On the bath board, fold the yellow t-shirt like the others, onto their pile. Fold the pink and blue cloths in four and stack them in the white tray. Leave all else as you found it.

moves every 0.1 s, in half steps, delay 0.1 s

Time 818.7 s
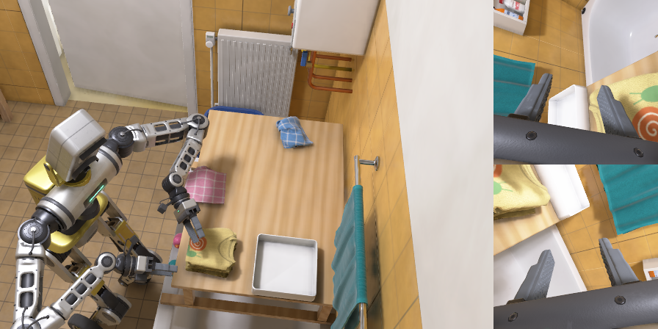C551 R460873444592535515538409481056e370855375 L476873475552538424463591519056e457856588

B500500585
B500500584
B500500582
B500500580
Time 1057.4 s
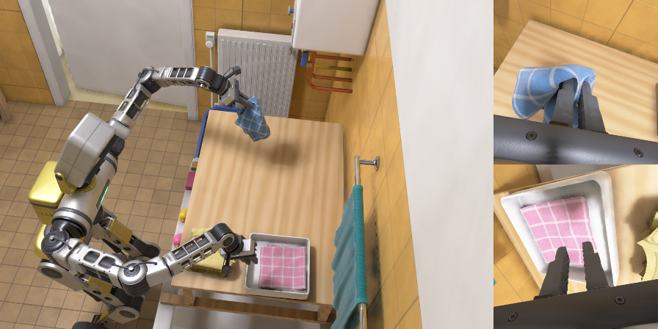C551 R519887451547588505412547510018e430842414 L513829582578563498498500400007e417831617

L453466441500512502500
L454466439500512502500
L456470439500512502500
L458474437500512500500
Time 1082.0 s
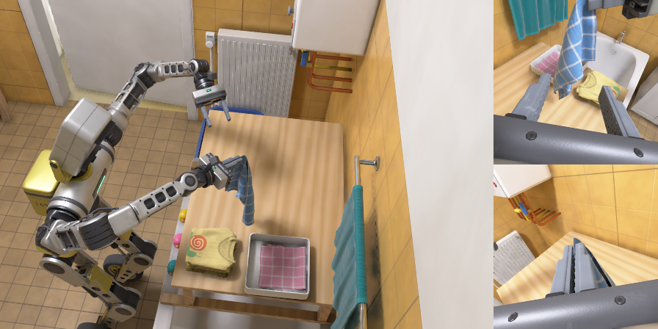C551 R507812503577524560560505420002e412790422 L488819547541540418409508459059e411833624

R521494489498530508500 L500516474490480497500
R521494491495530510500 L500516474490480495500
R518498495495532510500 L500514474490478495500
R518500495495532510500 L500516472490478497500
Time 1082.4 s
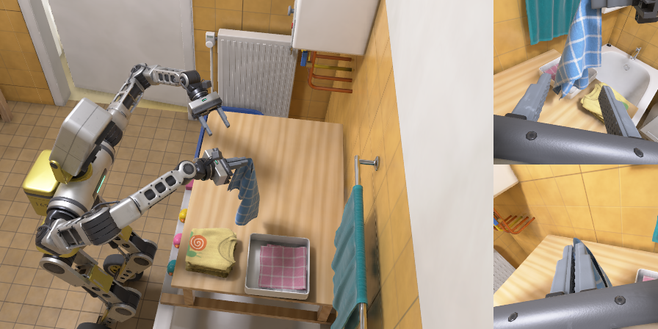C551 R511811501587532538538506408002e413788429 L488822540556532424418507443059e408835626

R516498495495530510500 L500518472492480498500
R516498497497530510500 L502518474492482498500
R514500499498530508500 L500516472492484496500
R514500499496530508500 L500518470492484498500
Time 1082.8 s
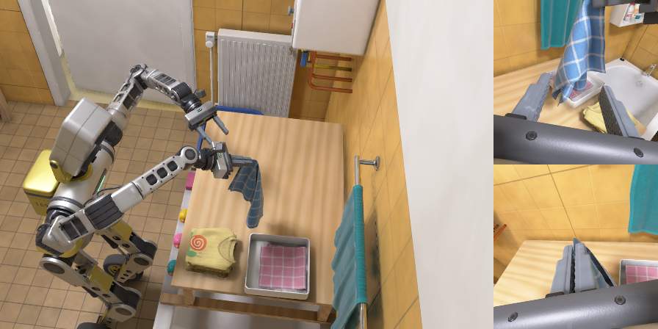C551 R515811500590538520519506402002e414787440 L488825535566527430426505433059e408836625

R514500499495532510500 L500520468492484498500
R512500499495532510500 L502520466494484498500
R512500501495530510500 L502520464494484498500e527480490
R512500499495530510500 L500520462492482498500
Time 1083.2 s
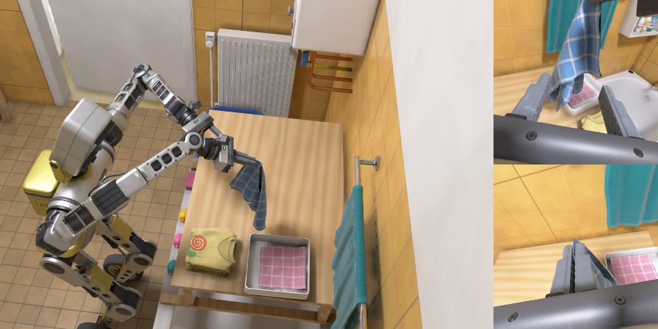C551 R518811500589546495493503400002e417789453 L488831527575522437435503424059e413833623

R510500499498528508500 L500516466492484496500
R506500500498522506500 L500514472494488498500
R504500500498516504500 L499508480494490498500
hold
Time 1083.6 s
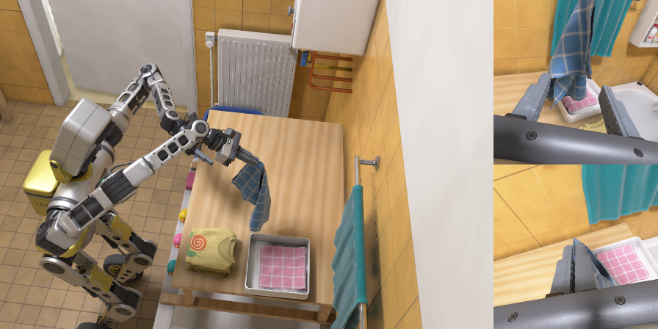C551 R519811500585550481478501403002e419795464 L487833521580518443442501418059e420831620

hold
L500500500
hold
hold
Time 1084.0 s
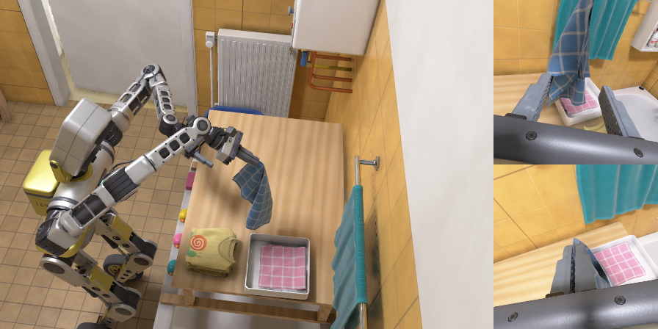C551 R519811500584550479475501403002e419795465 L487834521582517445444500417059e420831619

hold
hold
hold
hold
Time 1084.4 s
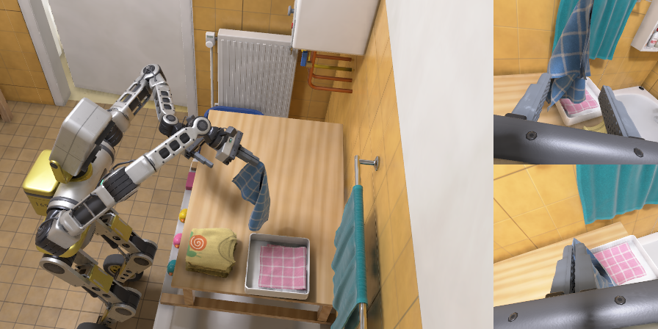C551 R519811500584550479476501403002e419795464 L487834520581517445444500417059e420831619

hold
hold
hold
hold
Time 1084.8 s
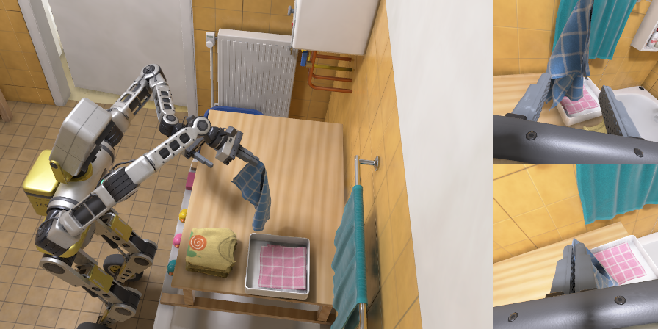C551 R519811500584550479476501403002e419795464 L487834520581517445444500417059e420831619

hold
hold
hold
hold
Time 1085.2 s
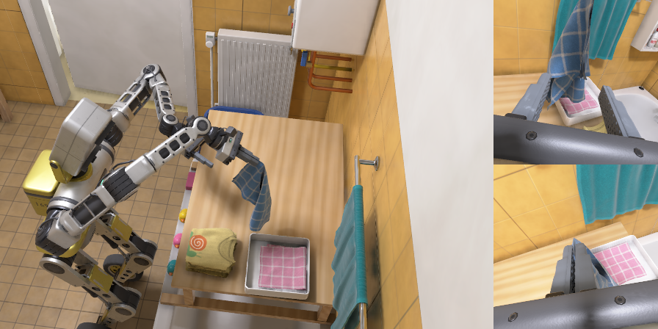C551 R519811500584550479476501403002e419795464 L487834521581517445444500417059e420831619

hold
hold
hold
hold
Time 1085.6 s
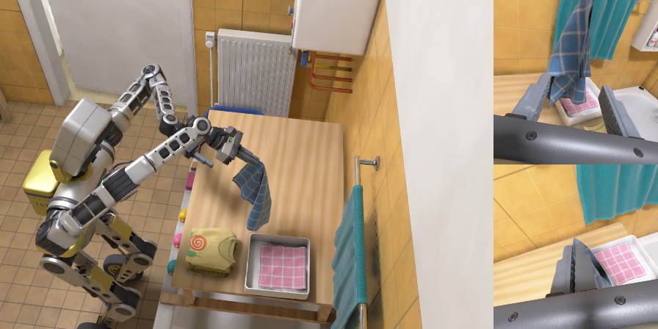C551 R519811500584550479476501403002e419795464 L487834521581517445444500417059e420831619

hold
hold
hold
hold
